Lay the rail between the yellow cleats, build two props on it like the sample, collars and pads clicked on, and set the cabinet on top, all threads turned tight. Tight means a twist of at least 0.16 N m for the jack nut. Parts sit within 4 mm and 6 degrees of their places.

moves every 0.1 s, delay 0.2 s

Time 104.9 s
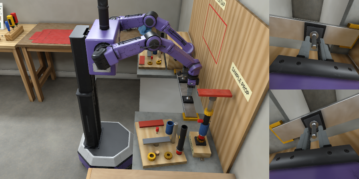C537 R597726545500600500522500598026e526624534 L600726605500600500508500600026e531625623

R462463469 L459461526500482500506e471442514
R454474456 L449472537500479501500
R451483449500500501504 L446481545500477501505
R451490444500498501500 L447489550500476501500
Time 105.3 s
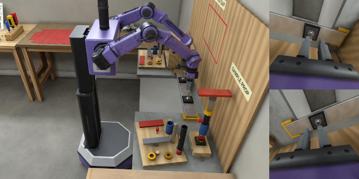C537 R589712539501600500522500598026e519608531 L592712610501600500492500600032e522607626

R453495442500495501500 L449494552500475501506
R455497440500492501503 L451498554500474501500
R456499439500490501506 L452501554500474501505
R457500438500488500500 L453504555501474500500
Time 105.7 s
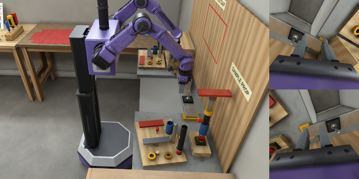C537 R576708524500600500520500598030e512599524 L577708623500600500470500595043e515597630

R458501437500487500500 L453507555501474500507
R460502436500485500500 L454511556501475501500
R463503435499485501505 L454515556500475501504
R465504434499484501500 L455522555500477501500
